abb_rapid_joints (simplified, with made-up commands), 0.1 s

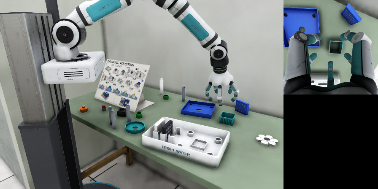R joints 1 55 80 26 34 59, 745 48 127, 23 24 -94, 18 -96 -20, 90, tips 0 -53 146, 50 -16 146, 31 43 146, -31 43 146, -51 -16 146. Torso joints 791. Base. Camera 340 -921 506, 1 94 -34, 100 -3 -4
MoveAbsJ [1.1,55.4,79.9,25.9,33.8,59.4], v10, fine, tool0;
g_MoveTo 89.6;
Set_thumb [0.0,-52.9,146.4];
Set_index [49.9,-16.4,146.3];
Set_middle [30.6,42.8,146.1];
Set_ring [-31.4,42.5,146.4];
Set_little [-50.5,-16.3,146.3];
Set_torso [791.5];
Set_base [0.0,0.0,0.0];

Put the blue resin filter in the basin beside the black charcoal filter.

MoveAbsJ [-1.3,60.1,73.1,27.2,28.5,74.4], v300, fine, tool0;
g_MoveTo 89.8;
Set_thumb [0.0,-53.1,146.2];
Set_index [50.0,-16.5,146.2];
Set_middle [31.4,42.6,146.0];
Set_ring [-31.5,42.6,146.3];
Set_little [-50.7,-16.8,146.2];
Set_base [0.1,0.1,0.0];
